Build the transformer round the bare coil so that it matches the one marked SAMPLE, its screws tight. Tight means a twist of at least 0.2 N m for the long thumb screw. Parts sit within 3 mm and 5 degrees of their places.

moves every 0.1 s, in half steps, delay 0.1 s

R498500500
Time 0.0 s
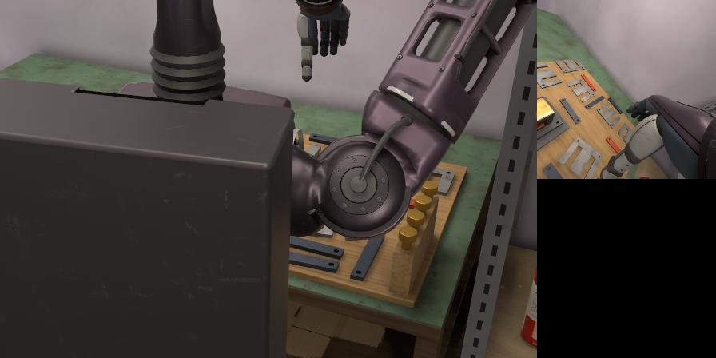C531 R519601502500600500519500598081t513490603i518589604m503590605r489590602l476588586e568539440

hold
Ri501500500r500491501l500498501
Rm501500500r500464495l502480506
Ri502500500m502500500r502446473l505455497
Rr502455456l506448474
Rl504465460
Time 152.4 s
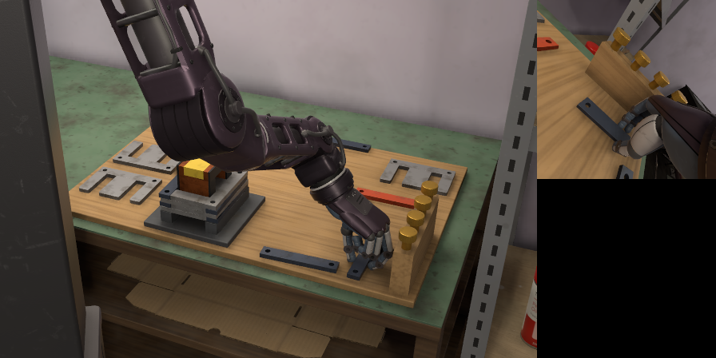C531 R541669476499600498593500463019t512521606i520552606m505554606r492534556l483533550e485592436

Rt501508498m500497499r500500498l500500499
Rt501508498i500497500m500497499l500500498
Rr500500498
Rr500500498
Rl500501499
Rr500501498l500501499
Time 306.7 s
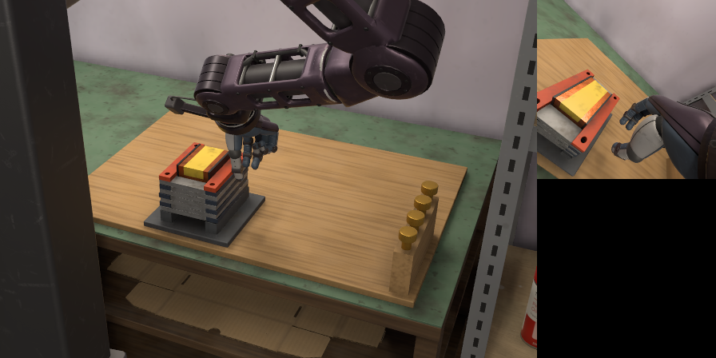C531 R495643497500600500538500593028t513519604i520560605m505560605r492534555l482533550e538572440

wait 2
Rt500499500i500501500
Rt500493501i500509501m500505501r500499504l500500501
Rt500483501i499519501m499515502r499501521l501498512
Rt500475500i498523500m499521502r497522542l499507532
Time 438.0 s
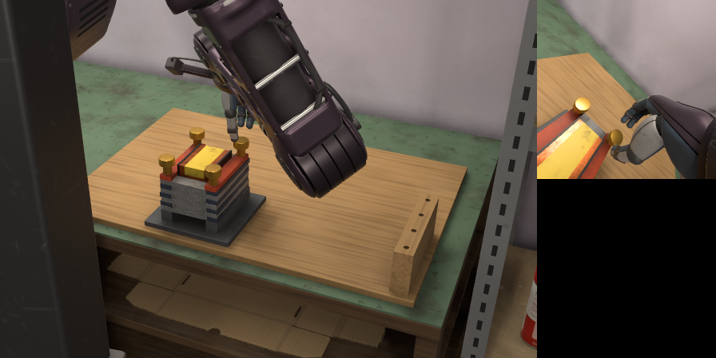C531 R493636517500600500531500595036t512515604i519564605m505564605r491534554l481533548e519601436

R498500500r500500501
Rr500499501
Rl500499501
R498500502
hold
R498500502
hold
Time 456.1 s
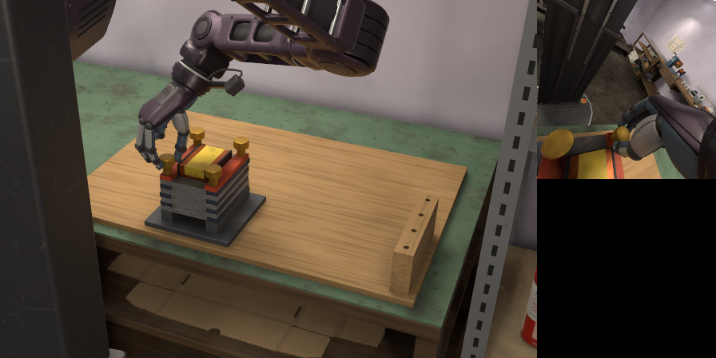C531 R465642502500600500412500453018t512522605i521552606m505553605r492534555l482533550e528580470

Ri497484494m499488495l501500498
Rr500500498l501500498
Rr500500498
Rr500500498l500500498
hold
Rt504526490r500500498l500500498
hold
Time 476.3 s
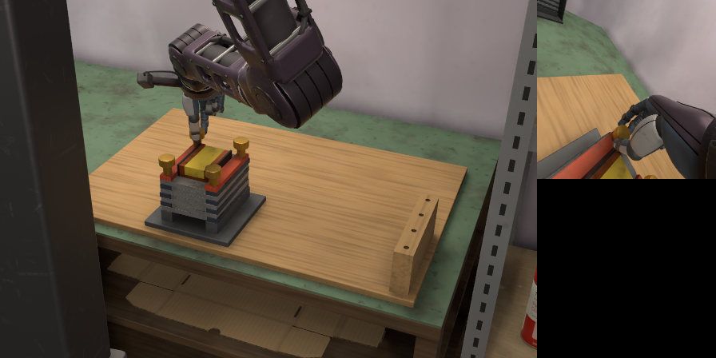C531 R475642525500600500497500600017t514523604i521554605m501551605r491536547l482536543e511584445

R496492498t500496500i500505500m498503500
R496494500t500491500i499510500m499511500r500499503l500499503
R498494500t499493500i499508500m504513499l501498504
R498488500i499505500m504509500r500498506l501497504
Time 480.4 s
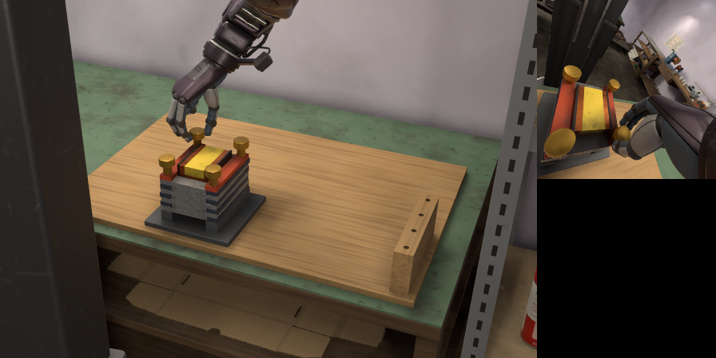C531 R474642525500600500412500453023t513522605i519557605m505558605r491534556l482533550e504563484

Rt500499500m500495500
Ri500501500m500499500
Rt501516496i499495498m500494497r500500499l500500499
Rt503529489i499488496m499489494r500500497l500500498
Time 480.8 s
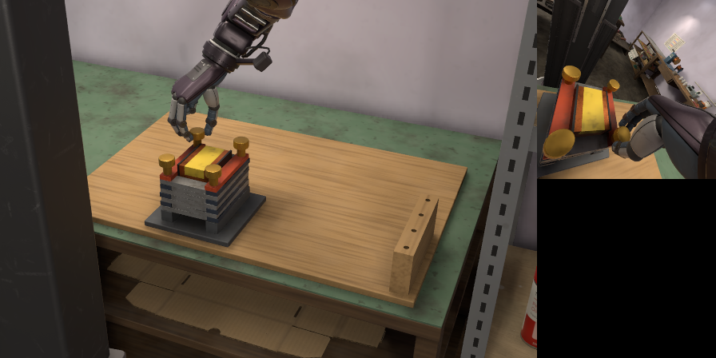C531 R474642525500600500412500453020t513522605i519554605m505554605r491534556l482533550e504563484

Rt504536483i498484494m499484492l501500498
Rt504533484i498484494l501500498
Rt504533484i497483494m500483492r500500498l501500498
Rr500500498
Rr500500498l500500498
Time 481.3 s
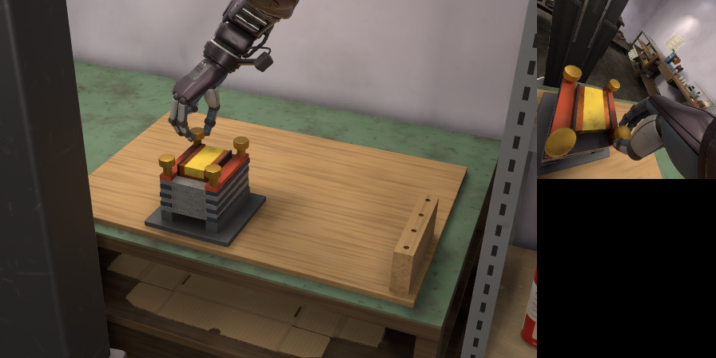C531 R474642525500600500412500453017t513524604i519553605m506554605r492533552l483533547e504563484

Rr500500498l500500498
hold
Rt503534483r500500498l500501498
R498500500500524500500
R498500500500562500500
R498500498500586500500r500501499l500501499e584512441
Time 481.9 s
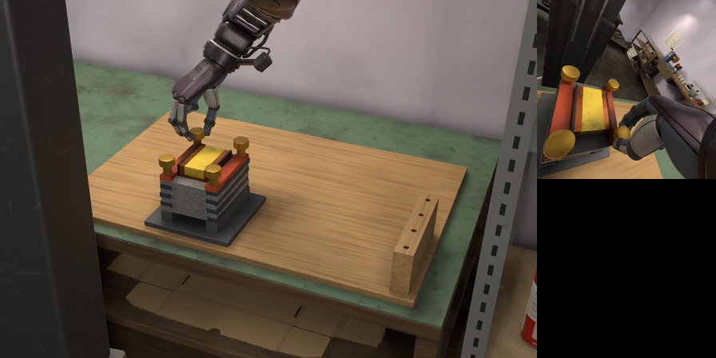C531 R474642525500600500406500465017t513524604i519553605m507554605r492533549l482534544e510564479

R498500498500596500500
R498500500500586500500
R498500500502568500500
R498500502502556500500t508534483m497482491r500501499
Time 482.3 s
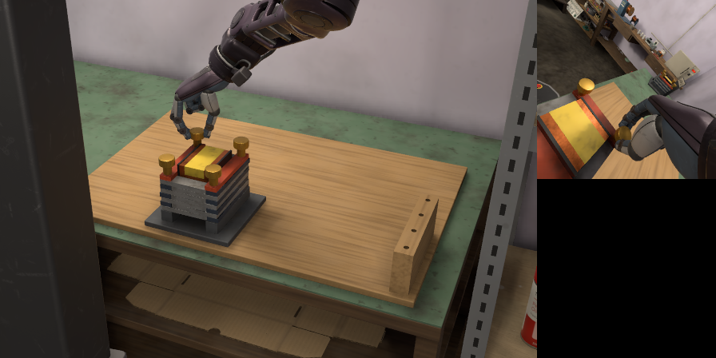C531 R474642524501600499402501521016t509524604i519552605m507555605r492534548l482535543e521565471

R500500502502552500500
R500500502500552500500t511534483
R500500502500552500500
R500500502500552500500
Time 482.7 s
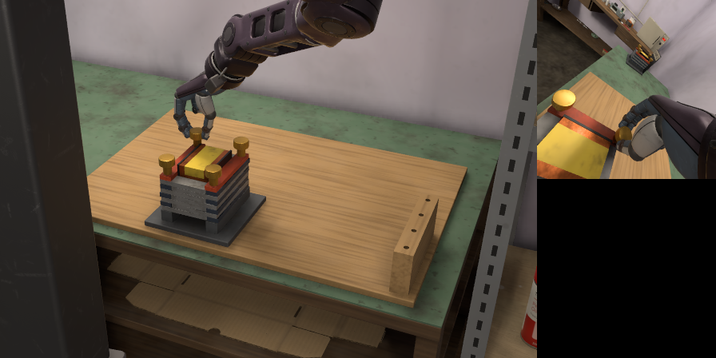C531 R474642524501600500420501560016t509525604i519552605m505555605r492535547l482535543e527567464

R498500502502552500500
R500500502502544500500
R500500502500532500500
R500500502500522498500t512534483r500501499
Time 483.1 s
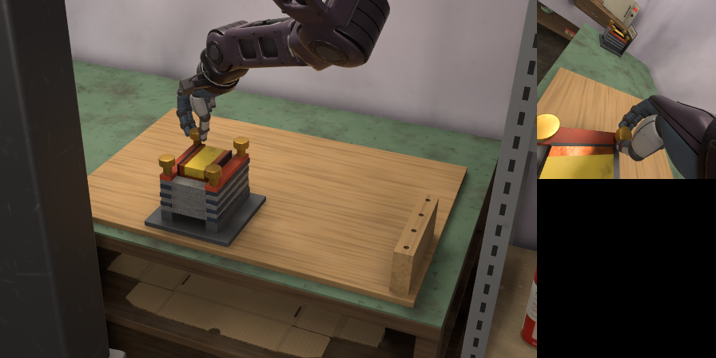C531 R474642524500600500442500581016t508525604i519552605m505555605r492535547l482535543e525572457

R498500500500500500500
hold
hold
Rt513534482
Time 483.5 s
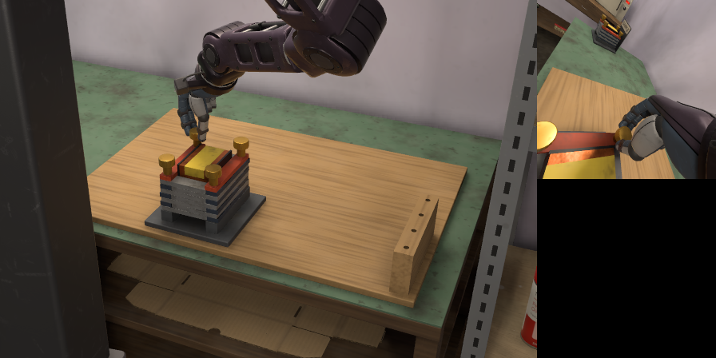C531 R474642525499600500446500584016t509524604i519552605m505555605r492536547l482535543e524573456

hold
Rt512532485i499486494m499483492
R500498502t506515496i500493498m500492497
R502498502t500499500i500501500m501500500
R500496502500500498500t499497500i499502500m501503500
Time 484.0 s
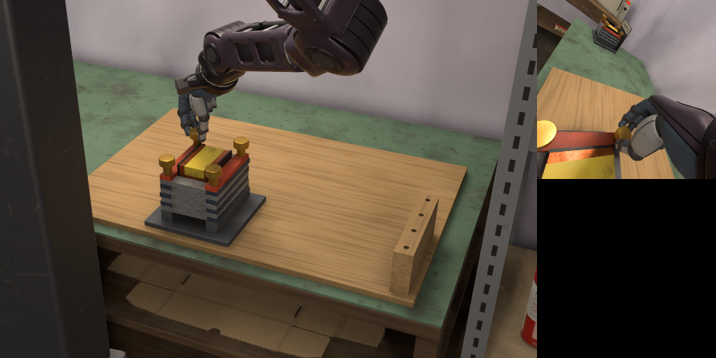C531 R474642525500600500446500584016t511524604i520552605m503554605r492536547l482535543e524573456

Rt499496500i499504500m500505500
R498494500t500490500i500509500m500511500r500499502l500499502
R498494500t502491500i499511500m501507500r500498505l500499503
R498488500t502495500i500507500r500499504
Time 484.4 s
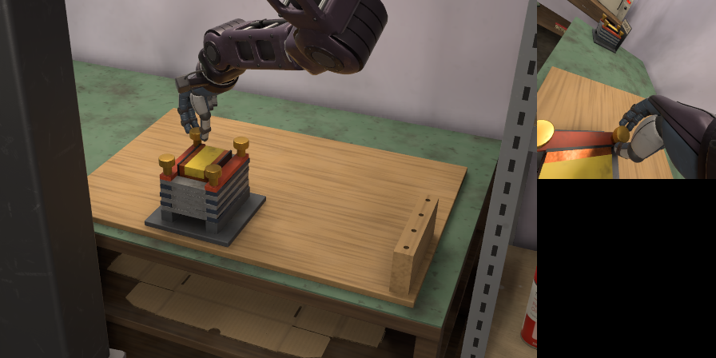C531 R474641525500600500445500584031t510517604i520559605m505562605r492535548l482534544e525572456

R498482500t502499500i500502500r500498504l501498503
R498480500t501501500r500500504l501498503
R498480500
R498484498r500501503
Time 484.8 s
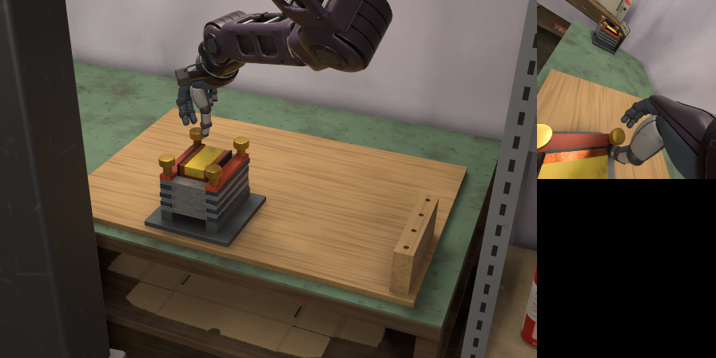C531 R474638525500600500446500584037t512514604i520564605m505564605r492533552l482532548e526572456

Rl500501501
hold
R496500500
Rl500500501
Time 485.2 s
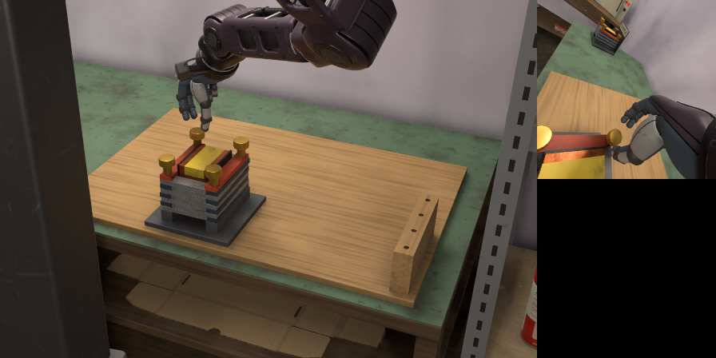C531 R475636525500600500446500584037t512515604i520564605m505564605r492534555l482533549e527571456

hold
R496498498500498500500
R495496490500490500500
R491492479500480500500
R484488463500466500500
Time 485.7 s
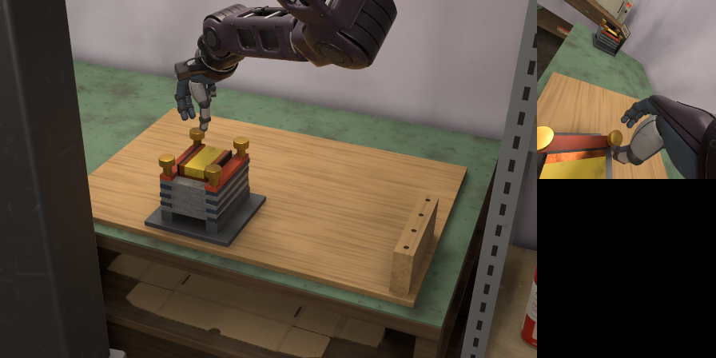C531 R474635524500600500441500581037t512515604i520564605m505564605r492534555l482532550e528570456

R477488449500452500500
R473492438498440500500
R472500432498434500500
R472506436498438502500
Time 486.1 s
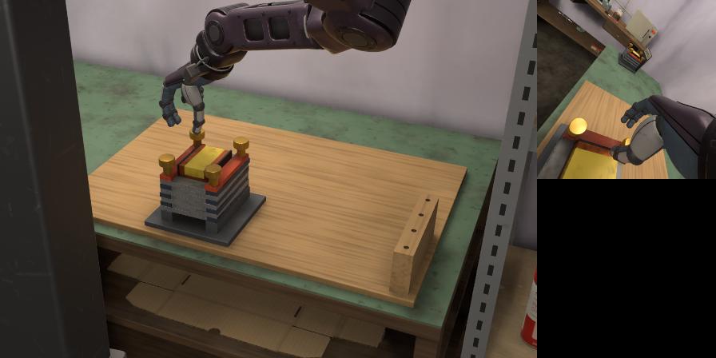C531 R469634512501600500416500554037t512515604i520564605m505564605r492534555l482532550e533564459

R477510449498448502500
R482510463500464500500
R487508475500476500500
hold
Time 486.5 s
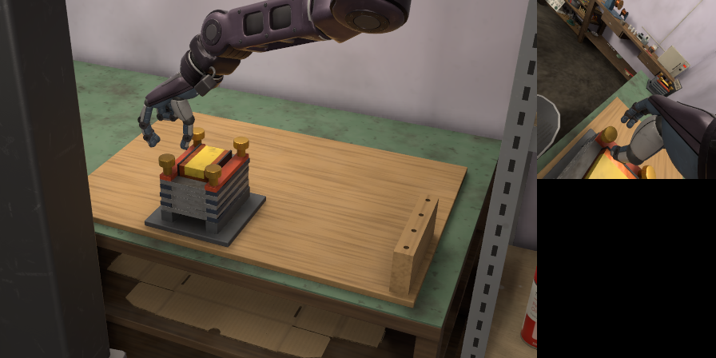C531 R465636503500600500403500524037t512515604i520564605m505564605r492534555l482532550e533562461

hold
hold
hold
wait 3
R498506498t501501500i500499500
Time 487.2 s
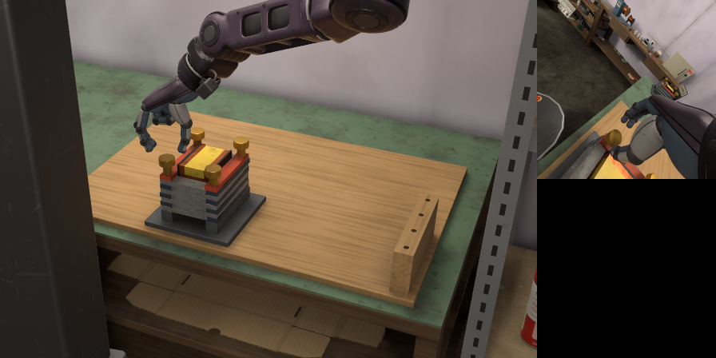C531 R465636502500600500402500521037t512515604i520564605m505564605r492534555l482532550e533562461

R498512498t501508499i500496499m500496499r500500499l500501499
R498520500t500503500i500497500m500497500r500499500l500501500
R498524500t501509499i500496499m500496499r500500499l500500499
R496520500t500498501i500501501m500501501r500500501l500500501
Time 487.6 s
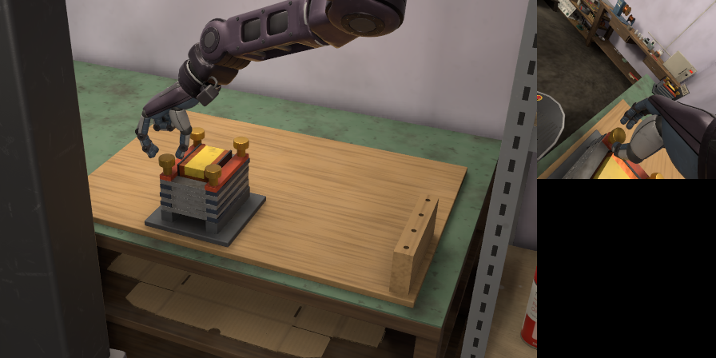C531 R465639502500600500402500521029t513519604i520561605m505561605r492534555l482533550e532563461

R498516500i500501501m500501501
R498508498i500501501m500501501
hold
hold
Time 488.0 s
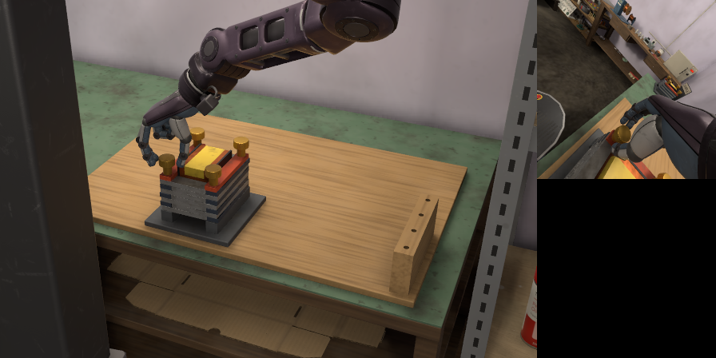C531 R465642502500600500402500521031t513517605i520561606m506561605r492534556l482533550e531565461

hold
Rt500506500i500493500m500495500
hold
Rt500506500i500493500m500494500
Rt500505500i500493500m500494500
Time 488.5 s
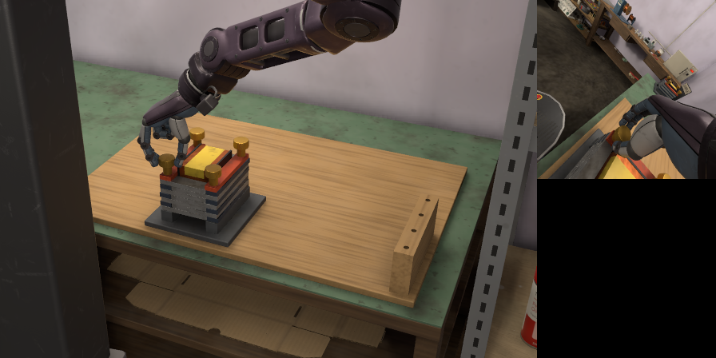C531 R465642502500600500402500521022t513522605i520555606m505557606r492534556l482533550e531565461

Rt500500499i500498500m500494500
Rt500508498i499494498m500496498r500500499l500500499
Rt502522492i498488495m499491495r500500497l500500498
Rt504533486i498483493m499486493l501500498
Rm499486493l501500498
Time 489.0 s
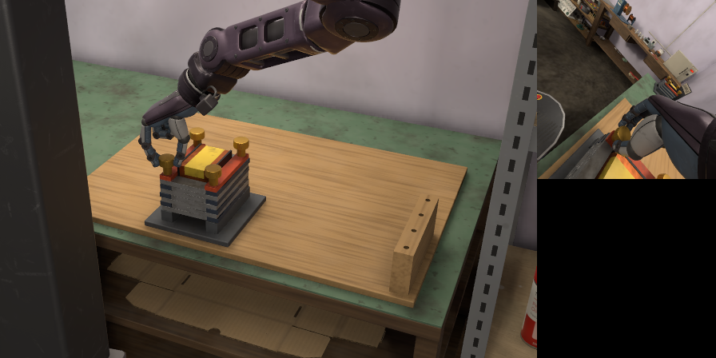C531 R465642502500600500402500521018t513523605i520553606m505554605r492534555l482533550e530565461

Rt503532486i497483493r500500498l501500498
Rm499485493r499500498
Rt503532485m500484493r499500498l500500498
Rt504534483i496482492m500484492r500500498l500500498
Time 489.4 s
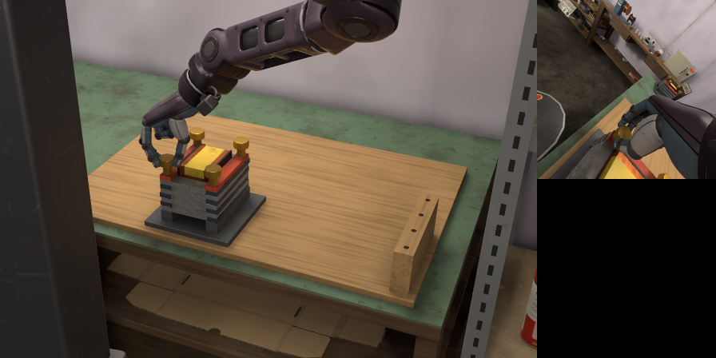C531 R465642501500600500402500521016t512525604i520552605m504554605r492534551l483533547e531565461

R498500502500512500500m500483492r500500498
R498500502500532500500r500500498l500500498
R498500502500546500500i499481492r500500498
R498500502500552500500
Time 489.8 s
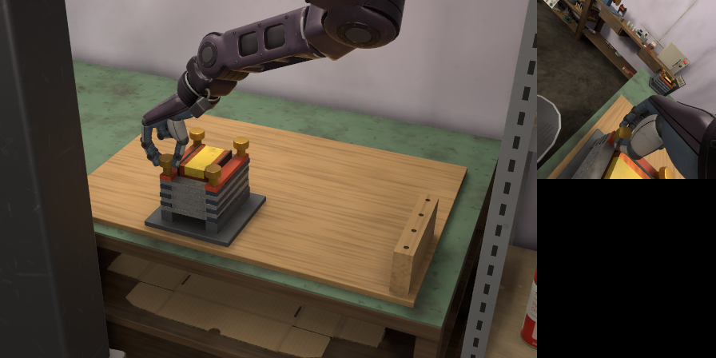C531 R465642501500600499408500539016t513525604i518553605m503554605r492534549l482533545e531567457

R498500504500548500500
R498498502500540500500r500501499l500501499
R498498502502534498500
R498500502502532498500
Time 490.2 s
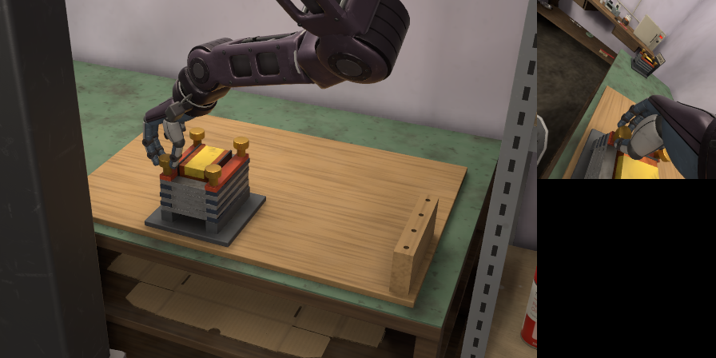C531 R465642501500600499424500565015t512525604i521551605m503554605r492535548l482534544e529573446

R498500502500530500500
R498500502500530500500
R498500502500530500500r500501499l500501499
R498498502500532500500
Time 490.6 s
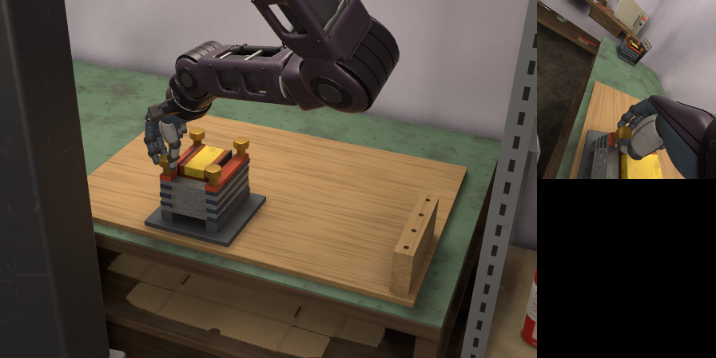C531 R465642501499600499441500580015t511525604i521551605m503554605r492535548l482534543e525578439

R500498502500524498500
R500500502500512498500
hold
hold
